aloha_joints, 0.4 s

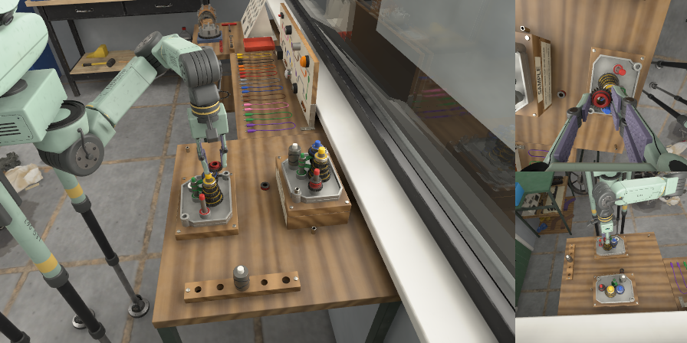R joints -55 109 64 122 61 100 11, 574 -68 182, 1 0 -100, -100 -10 -1, 33. Torso joints 618. Base. Camera 602 -745 708, 9 76 -65, 99 -15 -3
[-0.968, 1.896, 1.124, 2.127, 1.061, 1.751, 0.193, 0.27, 0.618, 0.000, 0.000, 0.000]

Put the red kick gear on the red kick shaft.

[-0.897, 1.887, 1.126, 2.247, 1.046, 1.693, 0.157, 0.19, 0.618, 0.000, 0.000, 0.000]
